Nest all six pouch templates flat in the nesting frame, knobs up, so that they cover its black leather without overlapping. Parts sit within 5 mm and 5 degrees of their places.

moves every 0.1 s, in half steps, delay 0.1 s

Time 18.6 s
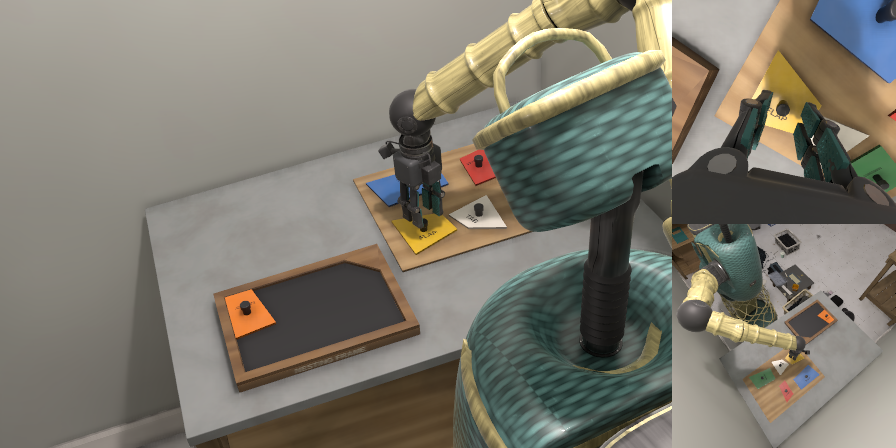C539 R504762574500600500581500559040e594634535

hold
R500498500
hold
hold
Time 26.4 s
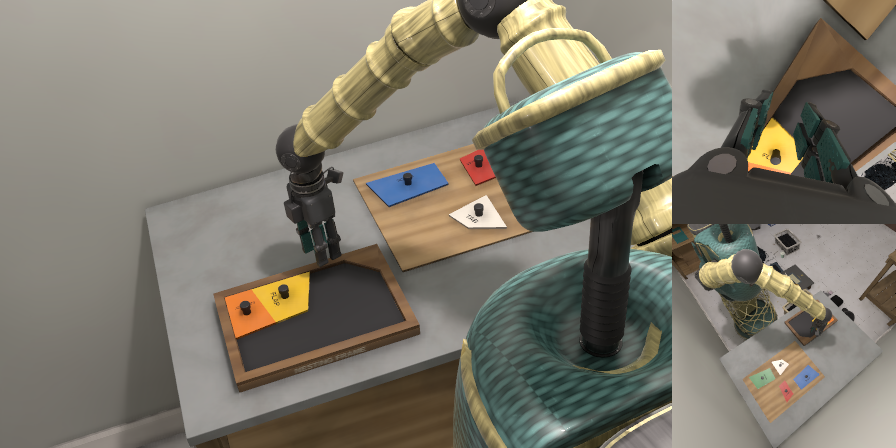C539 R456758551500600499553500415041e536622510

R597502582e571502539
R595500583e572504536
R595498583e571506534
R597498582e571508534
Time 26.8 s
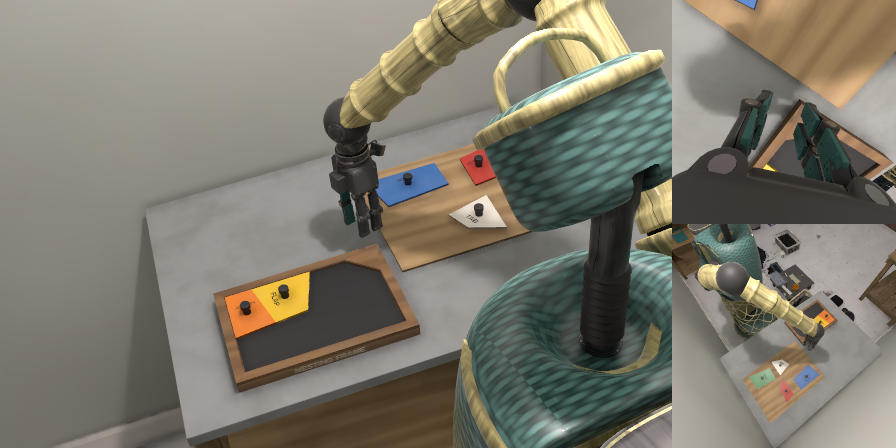C539 R479758571499600499553500415041e556623521

R597500582e571512532
R597500582e570514531
R595500583e569516529
R595500583e567520528
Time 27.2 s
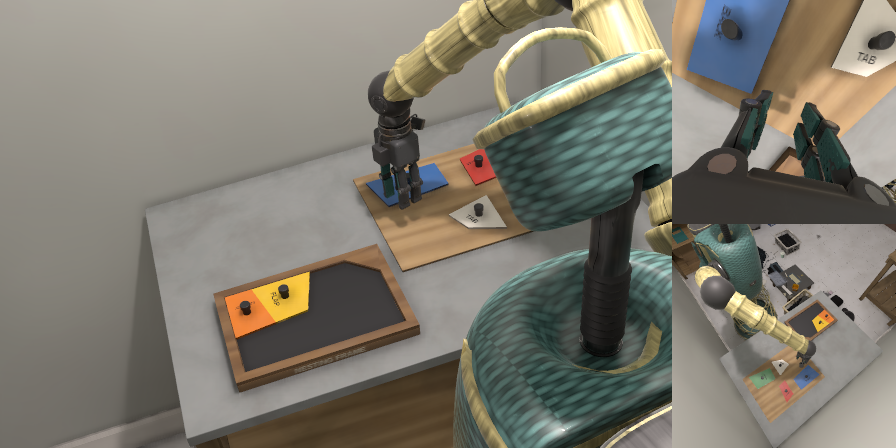C539 R497758587499600499553500415041e568625526

R597502582e563522525
R597500582e563524523
R595498583e563526523
R591500578e556528521
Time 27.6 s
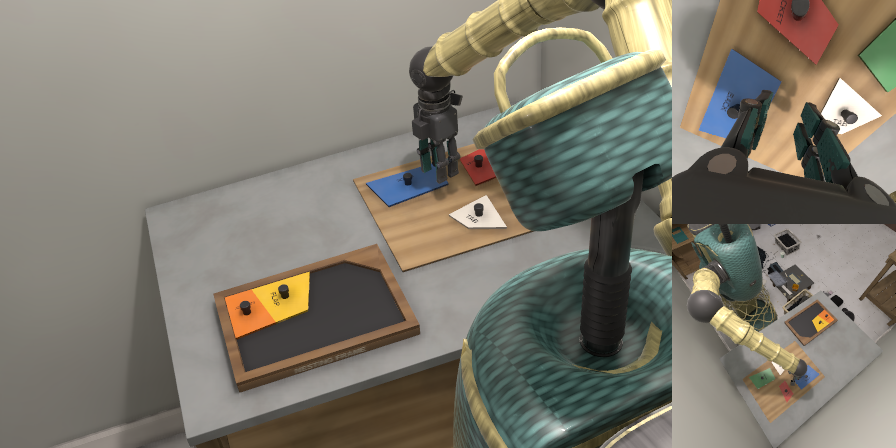C539 R518758605499600499553499415041e582630532

R581502569e546528519
R565504556e536524514
R548506541e526520511
R532512528e514518509
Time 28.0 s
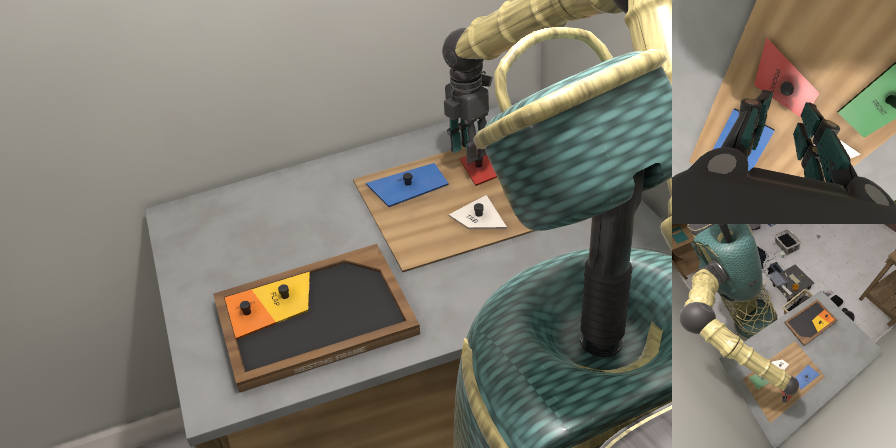C539 R536759620499600499553500415041e594637537

R519516516e506516509
R510516509
R503510501
R499504498
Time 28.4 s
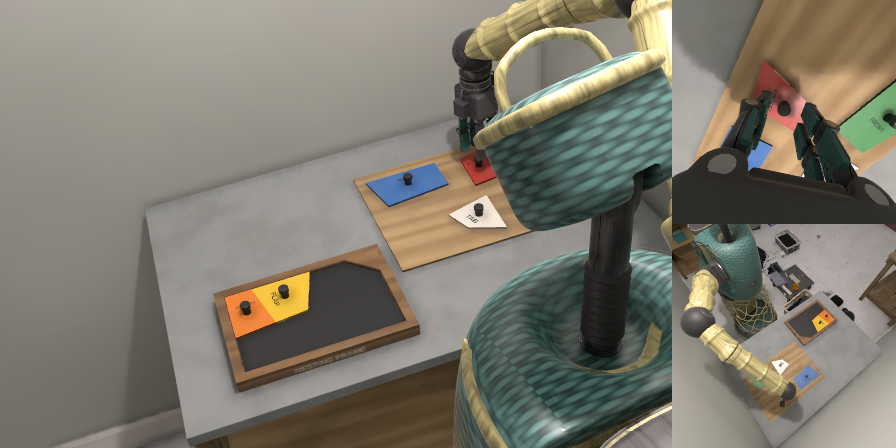C539 R539762623500600499553500415041e595640538

hold
R500500500
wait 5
R497500499
hold
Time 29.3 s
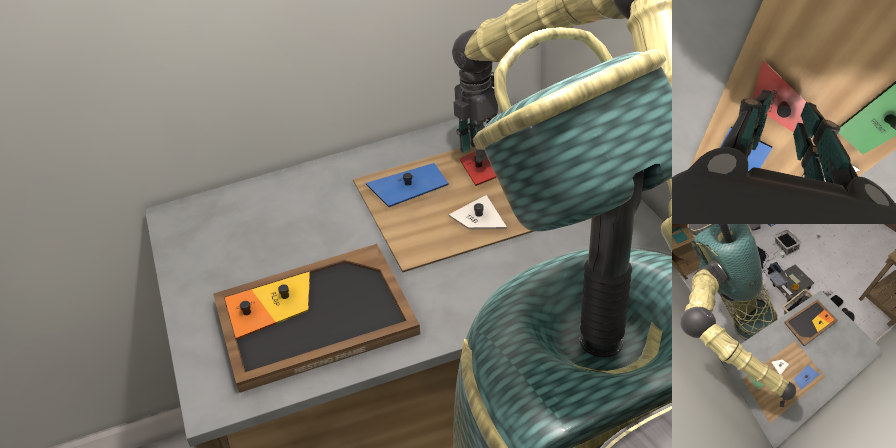C539 R539763623500600500553500415041e595640538

hold
hold
R499508498
R499518498
R499524498
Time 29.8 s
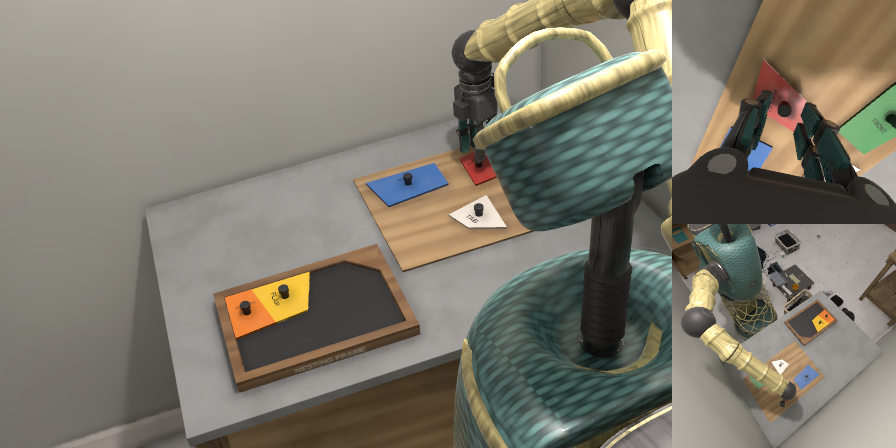C539 R538763622500600500553500415041e595640538

R500524500
R499520498
R497514499
hold
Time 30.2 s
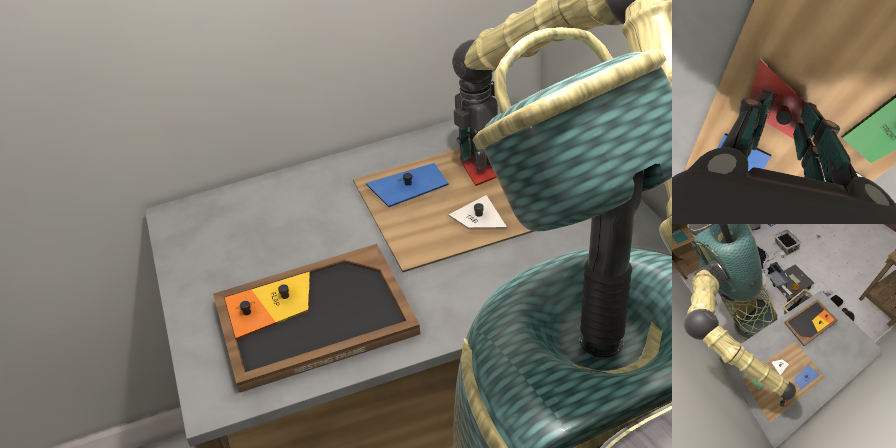C539 R538768622500600499553500415041e594643540

hold
R500498500502500499460
hold
R499500498500500500500
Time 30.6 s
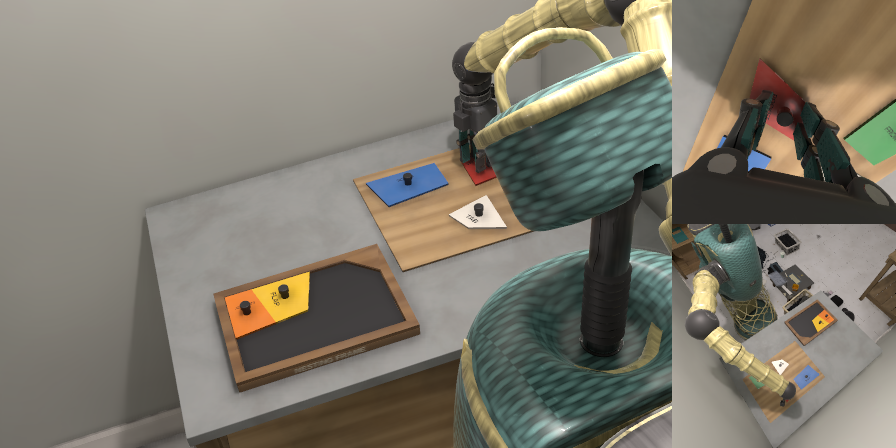C539 R538769622500600500553500415034e593643540

hold
hold
hold
R500482500
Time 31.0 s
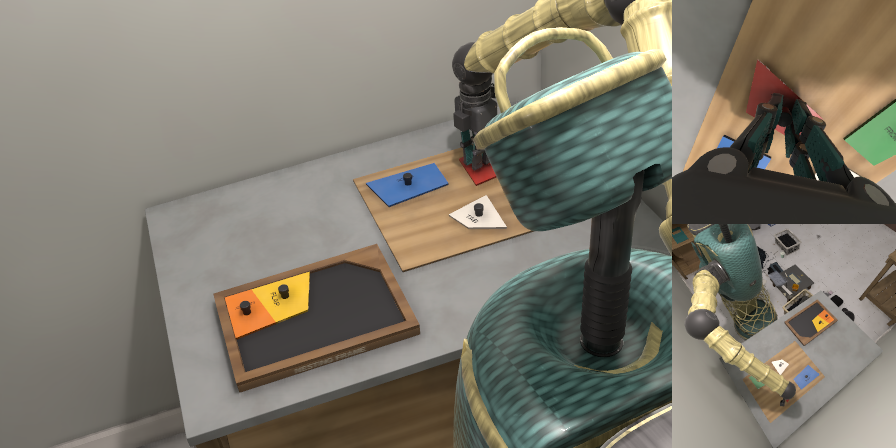C539 R538769622500600500553500415015e593643540

R499462498e512482491
R493444492e511472485
R483438483500502500500e503464480
R468446467
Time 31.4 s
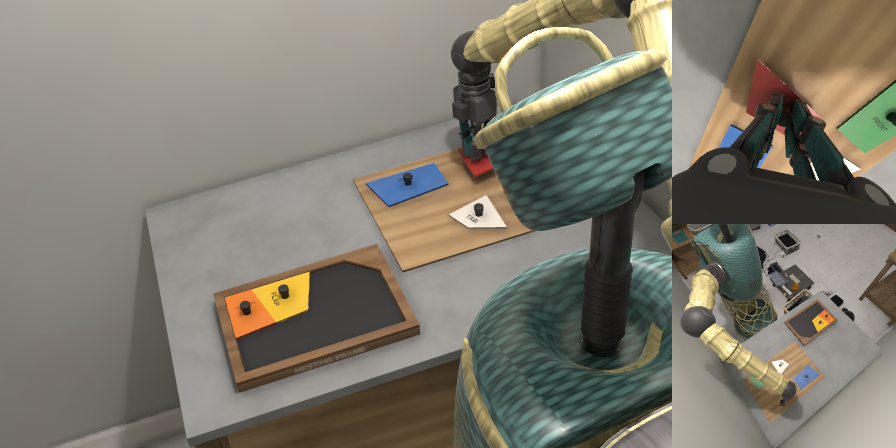C539 R537761621500600500553500415015e595639538

R451458451500504500500
R433478432500506500500
R419490420500506500500e453462473
R412498412500506500500e449466475
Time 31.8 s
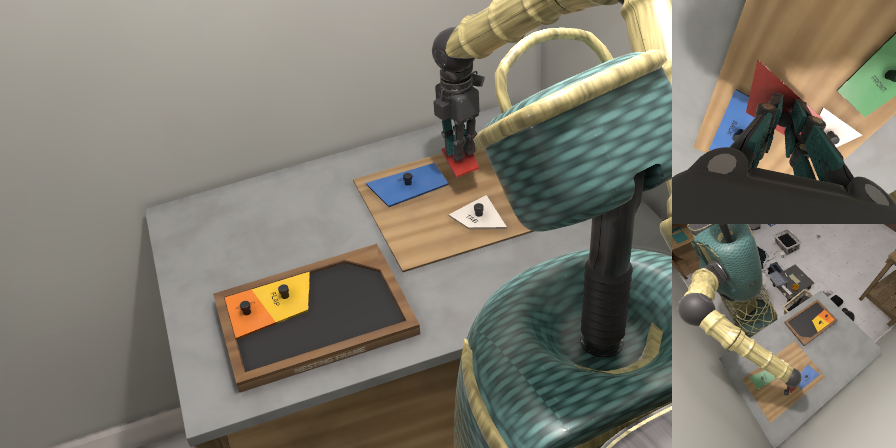C539 R523754607500600501550501413015e587628531

R412500412498506501500e442468473
R412498412498506501500e439470470
R414498411498506501500e438472468
R414498411500506500500e436474467
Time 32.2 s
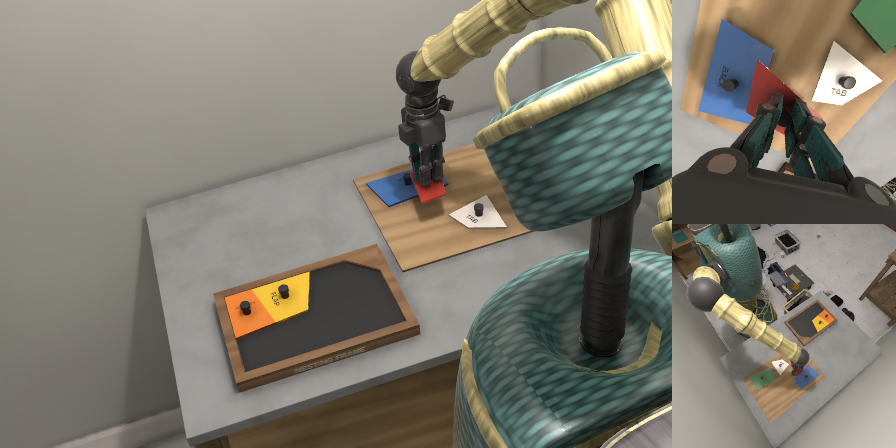C539 R504754588500600500546500411015e574621524

R414498411500508500500e435476465
R412498412500508500500e432480464
R414498411498506501500e432484464
R413498414498506501500e433486462
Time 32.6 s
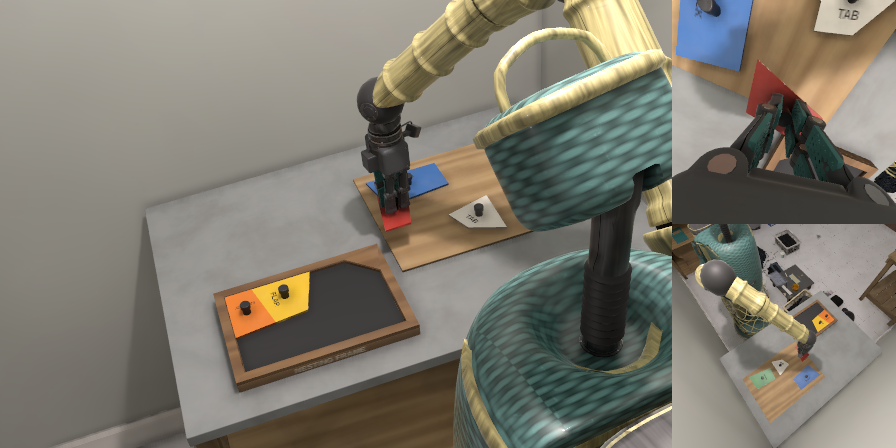C539 R488754572500600501541500409015e562617518

R414498413500506500500e432488458
R414498411500506500500e431490456
R414500413498506501500e433492455
R422500421499506503500e439494459
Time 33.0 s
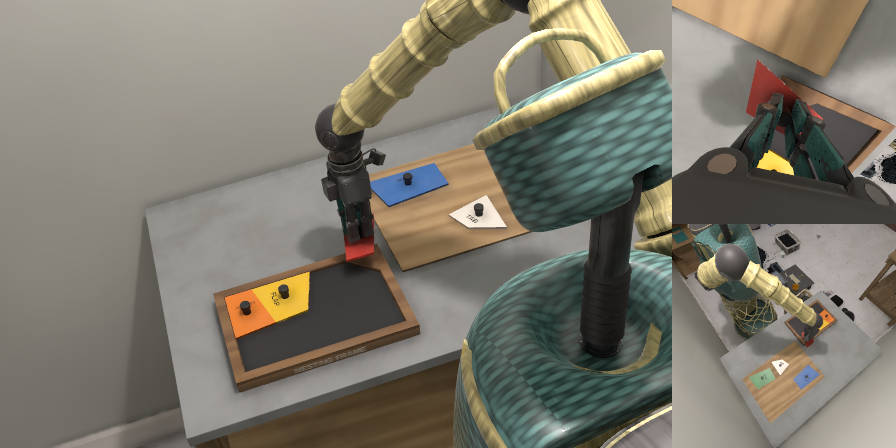C539 R469754553501600500537500407015e547614509

R433500434501506502500e449496464
R449508447
R461518461498502501500
R475526475498502501500
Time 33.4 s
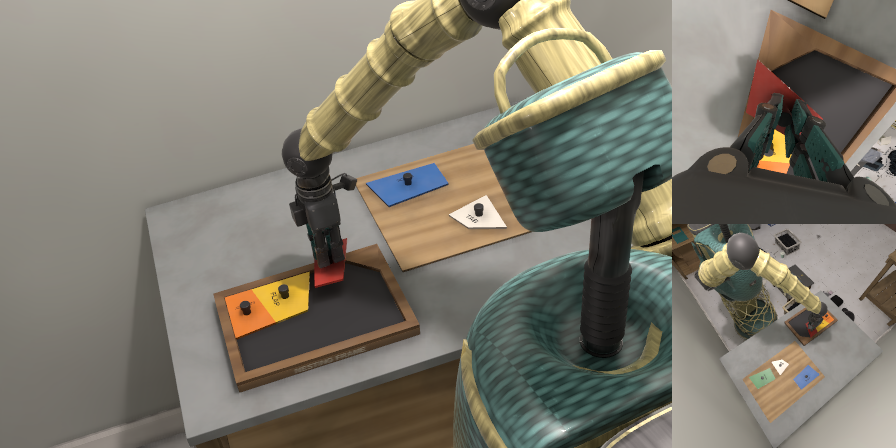C539 R456755539500600500534500406015e535614501

R486526486
R495520493
R499516498
R500512500
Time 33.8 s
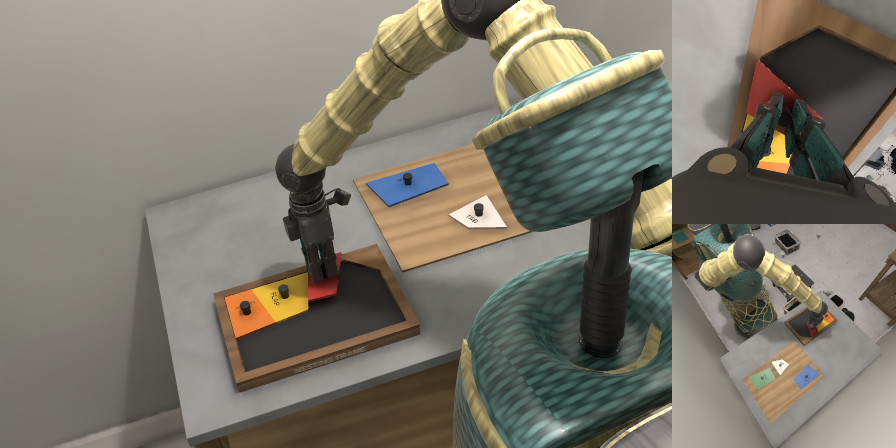C539 R453760537500600500533500406015e530616500

R500508500
R500504500
hold
hold
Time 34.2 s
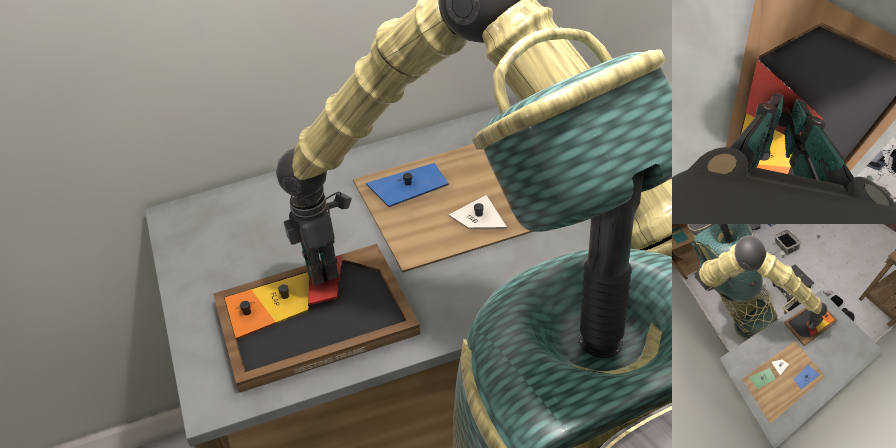C539 R453762537500600500533500406015e529618500

R500500500
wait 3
R502502499500504500500
R502506499500506500500
R502508499
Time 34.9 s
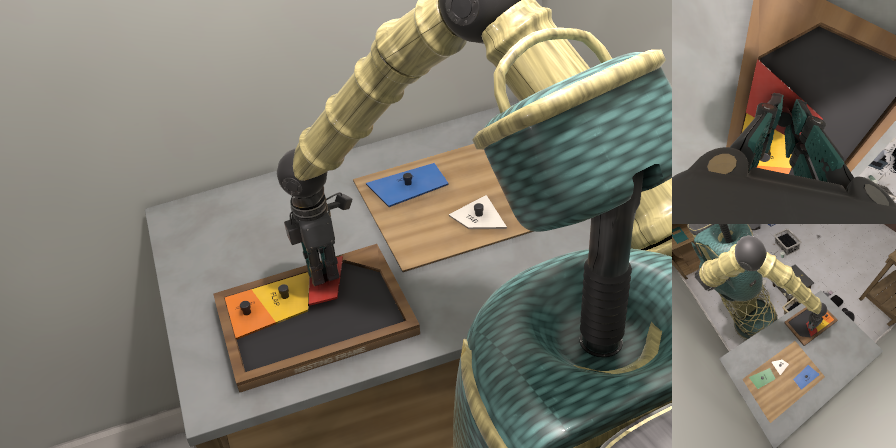C539 R453762537500600500531500405015e529618500

R502510499
R500512500
R500512500e498508507
R500508500e500506506
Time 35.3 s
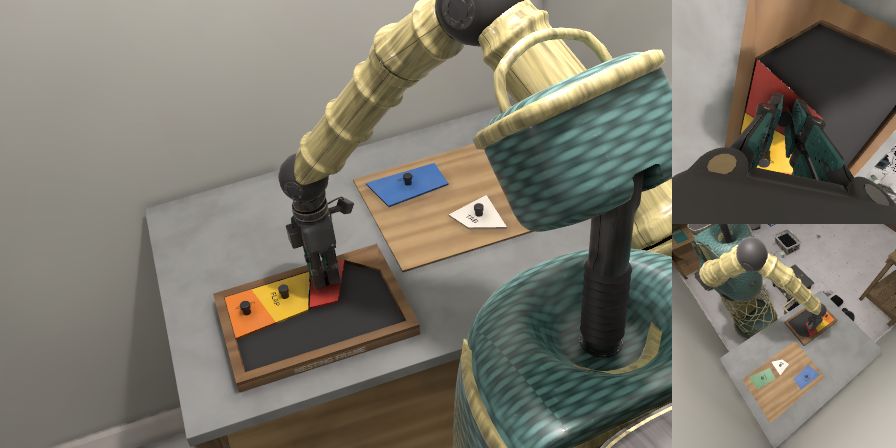C539 R454765537500600500531500405015e527619501

R500504500e500504504
R499502503
hold
hold
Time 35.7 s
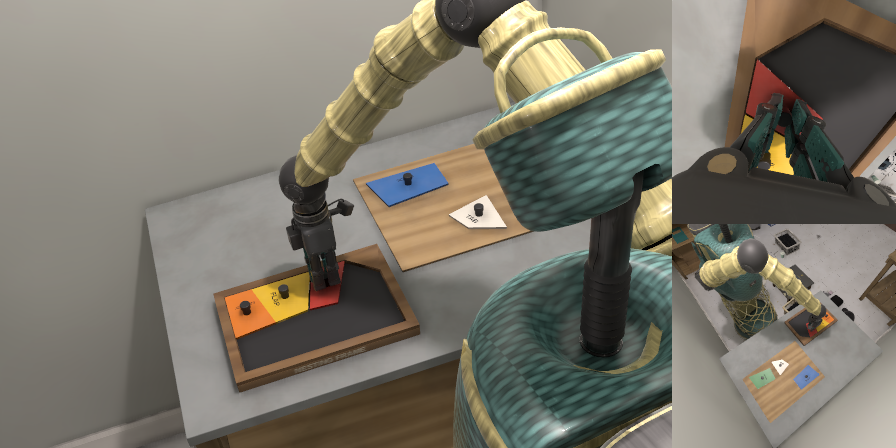C539 R453766537500600500530500405015e527620502

R500500500
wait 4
R500502500
hold
hold
R501502502500500500518
hold
R500502500
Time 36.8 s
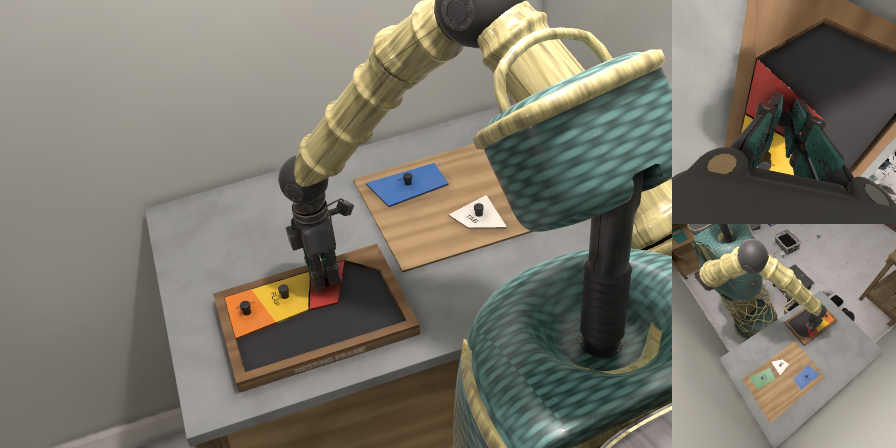C539 R454766537500600500530500405027e527620502

hold
R501494497500500500507
R500486500
R505476502
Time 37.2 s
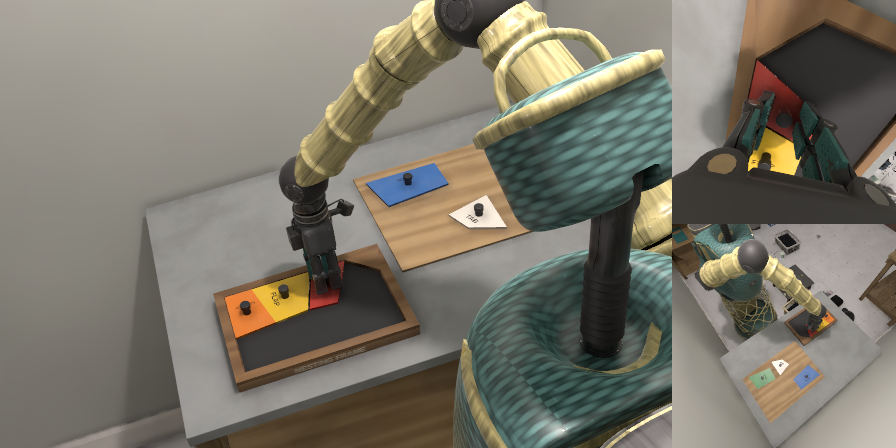C539 R454766537500600500530500405041e527620502

R513470506
R527470515
R547476527e543480511
R568484538e558482522
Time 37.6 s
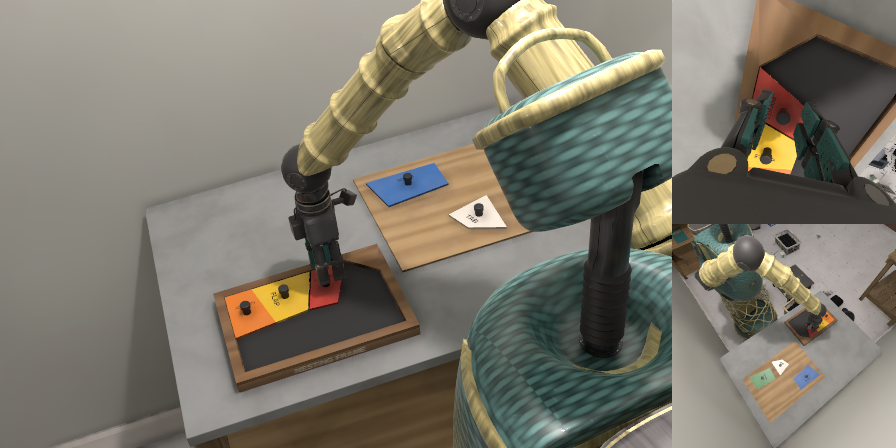C539 R457760539500600500530500405040e531616501

R588492549e567484528
R601498555e572486530
R604500556e574490531
R604502558e574492529
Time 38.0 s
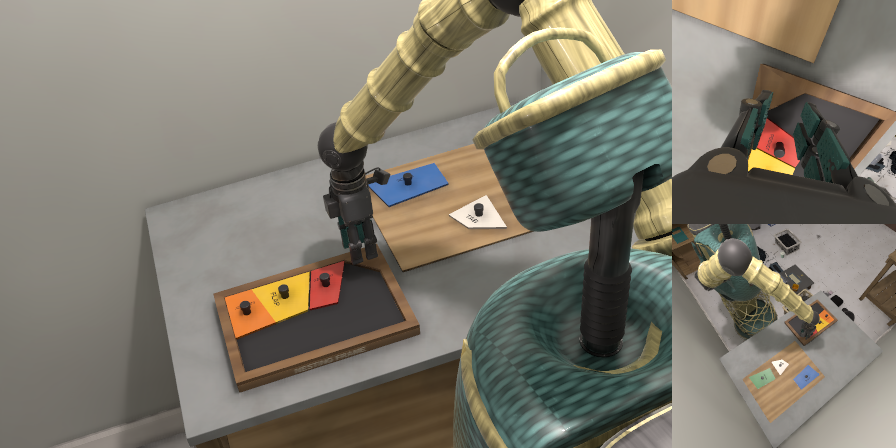C539 R474758549499600500530500405040e545613507

R604500556e575494527
R604500556e574496525
R604500556e576498524
R604500556e575500522
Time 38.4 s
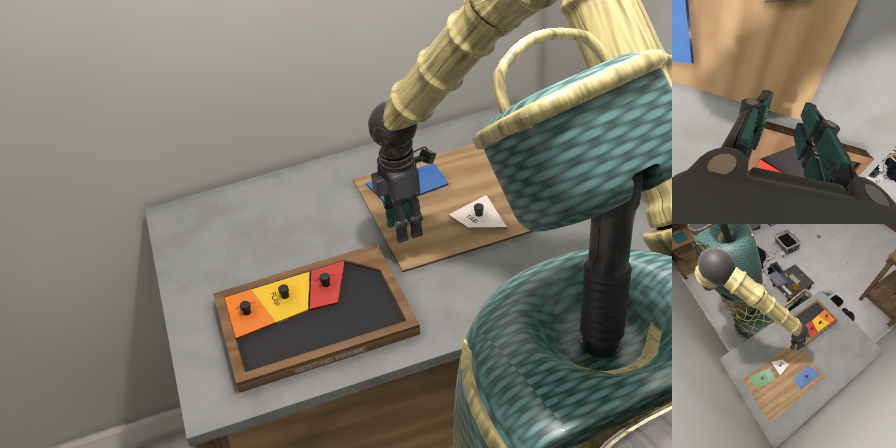C539 R497758561499600500530500405040e562612513

R604500556e574502520
R597500555e571504517
R585498548e563506514
R570502537e549506511
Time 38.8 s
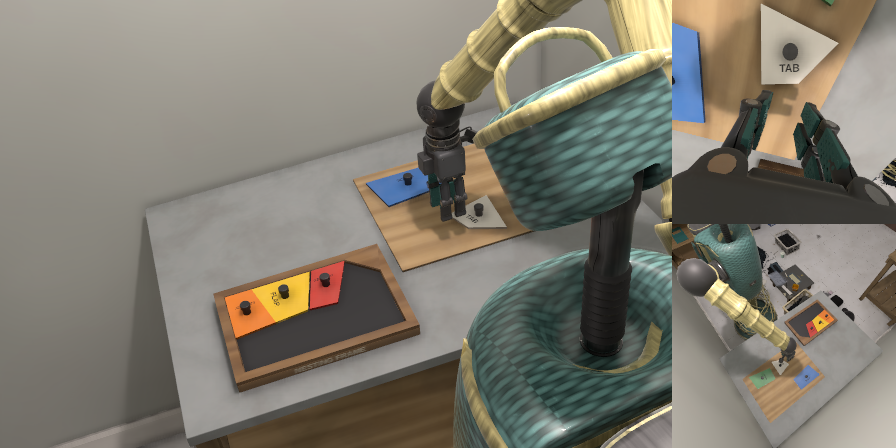C539 R519758573499600500530500405040e579612518

R554506528e534508510
R536512520e519510510
R520518514e508510510
R509518505e499510509
